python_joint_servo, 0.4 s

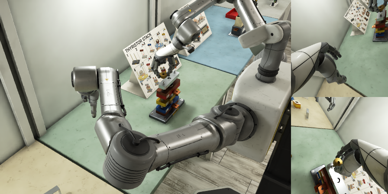R joints 117 62 -97 120 -92 47 -128, 492 -39 259, 0 0 -100, 79 61 0, 25, tips 15 28 134, 27 69 136, 5 69 135, -11 47 60. L joints 91 97 -78 123 106 -52 6, 565 340 285, 0 0 -100, -76 65 0, 69, tips 12 -8 134, 26 -93 136, 7 -93 135, -11 -44 71. Torso joints 656. Base. Camera -80 903 987, 46 -64 -62, -81 -58 0
right.servo_j([2.038, 1.079, -1.694, 2.101, -1.614, 0.818, -2.241])
right.gripper.move(0.025)
right.move_thumb(0.015, 0.028, 0.134)
right.move_index(0.027, 0.069, 0.136)
right.move_middle(0.005, 0.069, 0.135)
right.move_ring(-0.011, 0.047, 0.060)
left.servo_j([1.587, 1.699, -1.359, 2.146, 1.856, -0.907, 0.098])
left.gripper.move(0.069)
left.move_thumb(0.012, -0.008, 0.134)
left.move_index(0.026, -0.093, 0.136)
left.move_middle(0.007, -0.093, 0.135)
left.move_ring(-0.011, -0.044, 0.071)
torso.move(0.656)
base.move(0.000, 0.000, 0.000)

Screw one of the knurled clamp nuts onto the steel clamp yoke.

right.servo_j([2.030, 1.071, -1.701, 2.106, -1.637, 0.814, -2.222])
right.gripper.move(0.011)
right.move_thumb(0.018, 0.072, 0.114)
right.move_index(0.022, 0.044, 0.126)
right.move_middle(0.005, 0.048, 0.125)
left.servo_j([1.587, 1.700, -1.359, 2.148, 1.855, -0.907, 0.099])
left.move_middle(0.007, -0.094, 0.135)
